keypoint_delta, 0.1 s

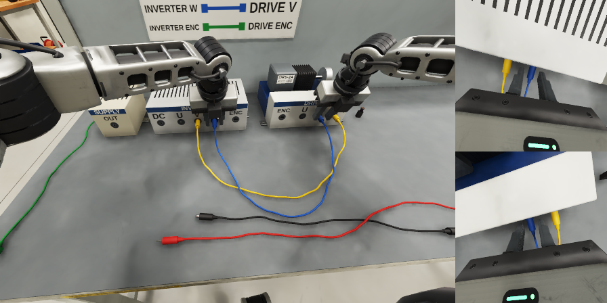R 285 328 468, -1 94 35, 100 0 3, 28. L -39 328 441, -4 94 35, 99 -1 13, 28. Base. Head -11 46. Camera 387, 0 72 70, 100 0 0

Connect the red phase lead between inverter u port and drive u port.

R501485486513500507512500493 L505486487488500503490500490 B500500500
